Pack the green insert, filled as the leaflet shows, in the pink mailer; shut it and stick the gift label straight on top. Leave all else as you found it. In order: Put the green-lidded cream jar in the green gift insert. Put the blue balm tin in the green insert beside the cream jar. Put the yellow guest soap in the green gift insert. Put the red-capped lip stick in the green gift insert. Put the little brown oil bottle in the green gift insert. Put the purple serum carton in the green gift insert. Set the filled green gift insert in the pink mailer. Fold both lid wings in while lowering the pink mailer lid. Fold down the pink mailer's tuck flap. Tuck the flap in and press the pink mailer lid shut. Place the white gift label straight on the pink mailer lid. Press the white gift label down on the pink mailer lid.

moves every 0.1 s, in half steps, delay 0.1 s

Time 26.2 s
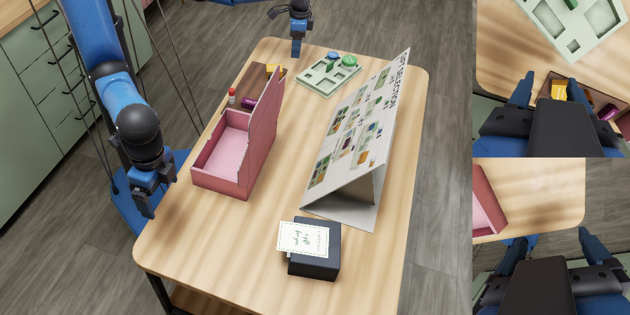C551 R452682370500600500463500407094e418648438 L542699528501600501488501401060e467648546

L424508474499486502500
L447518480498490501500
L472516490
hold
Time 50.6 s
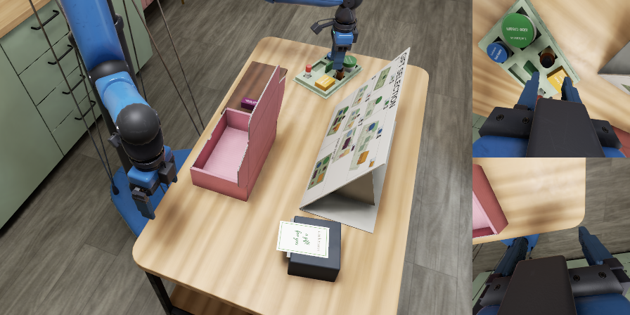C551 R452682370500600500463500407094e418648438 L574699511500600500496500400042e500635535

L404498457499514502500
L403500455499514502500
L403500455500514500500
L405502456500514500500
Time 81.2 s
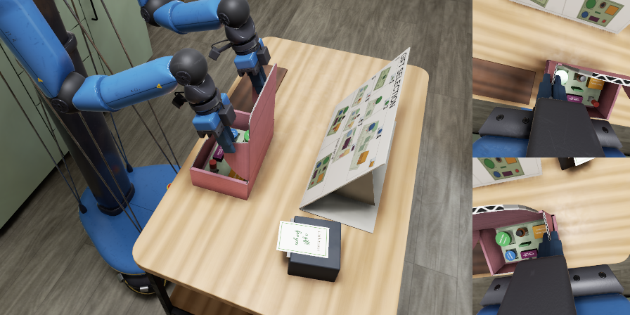C551 R491675399536593487465500406002e398647421 L512675451533594488468500405006e439646508

R469518512489500468500 L477508508490500476500
R470522510489500468500 L477508508490500476500
R472524511489500468500 L479510508491498474507
R472528511491500468500 L479510508491498472500
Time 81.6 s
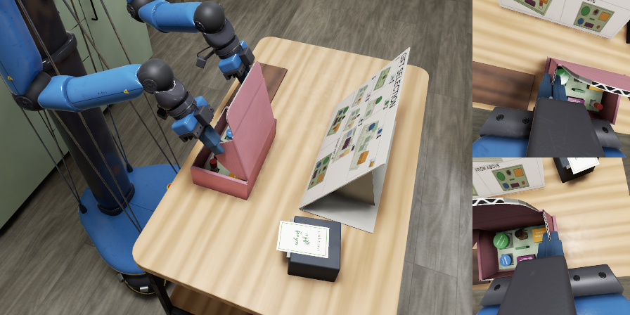C551 R485679401558579479465500406002e376649425 L507677452550585483468500405006e427649518

R474530509490500470500 L479512506491500474500
R474532509490500470500 L479514506491500474500
R477534508490500470500 L479514506491500474500
R479536506489500472500 L481516507491500474507
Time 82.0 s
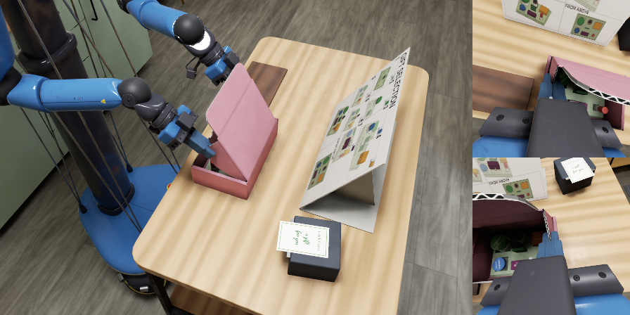C551 R480684403576559472465501406003e357646427 L502681454566572478468500405004e418649530

R482534505489500474500 L484518506491500474500
R486532504492500477500 L486520506491500474500
R488528505495500482500 L486520506491498474500
R489526503496500486500 L486520506491498474500
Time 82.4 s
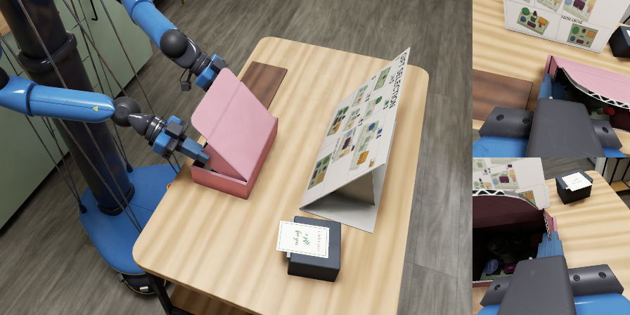C551 R477689404587539468465501406002e350643426 L499685455579555473468499405004e413647539

R491526504497500489500 L488522507491500474507
R493524502496500491500 L488524505491500474500
R494522500496500491500 L489524503490498476500
R494520500498500491500 L491522502492498477500
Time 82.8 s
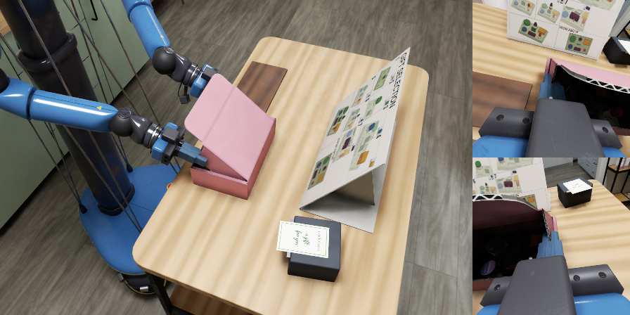C551 R475693405590529467466501406002e349643425 L496690457588537470468499405003e412646544

R496516501498500491500 L495518503494500479500
R498512501500500494500 L496514501494500484500
R498508501500500494500 L496512501497500489507
L498510499498500493500
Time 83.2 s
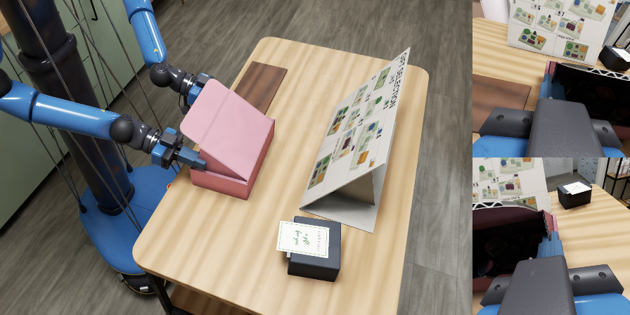C551 R475696405592522466465501406003e351644425 L494693457592522468467498405003e414647544

hold
L500504500
hold
hold
hold
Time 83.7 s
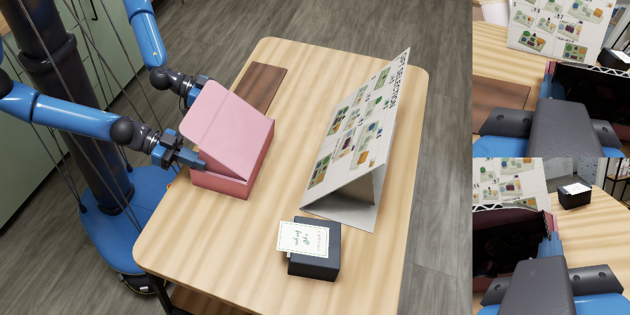C551 R474697405592521466465501406002e351644425 L494694457592520467467498406002e414647543

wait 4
R498498499
hold
hold
hold
L500500500500500500500
hold
hold
hold
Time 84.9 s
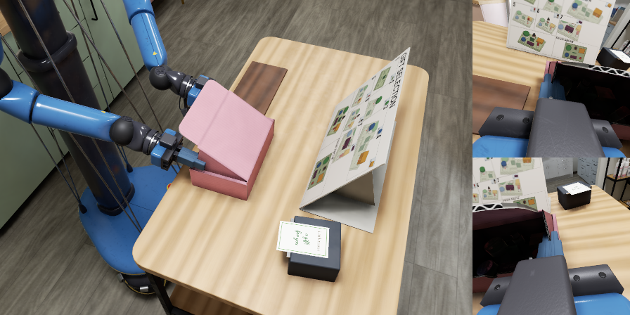C551 R474697405592521467465501406002e351644425 L494694457592520467467498406002e414647543

L500500500
hold
hold
hold
L500500500500500500528
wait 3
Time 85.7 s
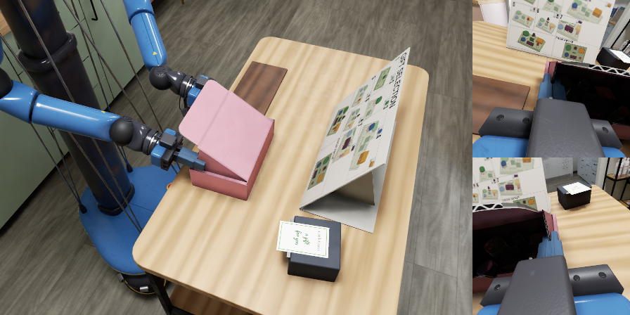C551 R474697405592521466465501406002e351644425 L494694457592520467467498406012e414647543

hold
hold
L495498503
L476496510501498502500
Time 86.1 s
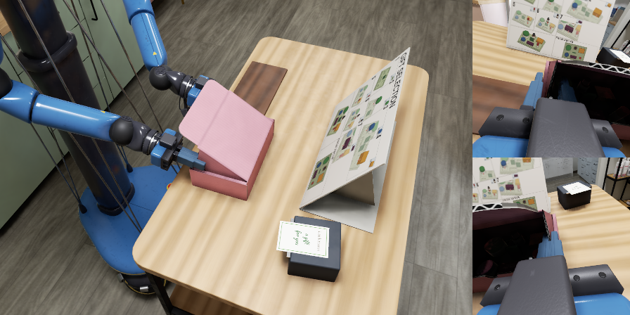C551 R474696405592522467466501406002e351644425 L494694457592520467467498406030e414647543

L456494521
L456492535499500504500
L470490547493500508500
L490488549484500527500
